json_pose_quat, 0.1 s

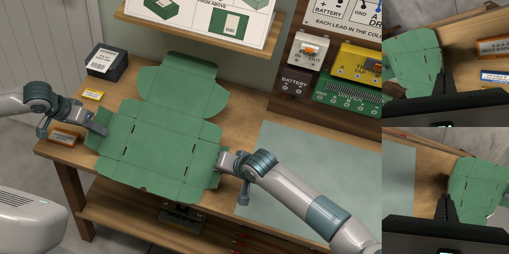R 617 -192 823, 38 44 -81, -19 90 40, 3. L 615 194 823, 38 -43 -82, 18 90 -40, 2. Base. Camera -79 -297 1869, 61 18 -78, 34 -94 5
{"right": {"position": [0.617, -0.192, 0.823], "rotation": [0.211, -0.051, 0.951, 0.222], "gripper": 0.003}, "left": {"position": [0.615, 0.194, 0.823], "rotation": [0.209, 0.044, 0.952, -0.218], "gripper": 0.002}, "base": [0.000, 0.000, 0.000]}

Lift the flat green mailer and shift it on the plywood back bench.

{"right": {"position": [0.618, -0.196, 0.822], "rotation": [0.210, -0.049, 0.953, 0.211], "gripper": 0.005}, "left": {"position": [0.616, 0.198, 0.823], "rotation": [0.212, 0.046, 0.953, -0.211], "gripper": 0.040}}
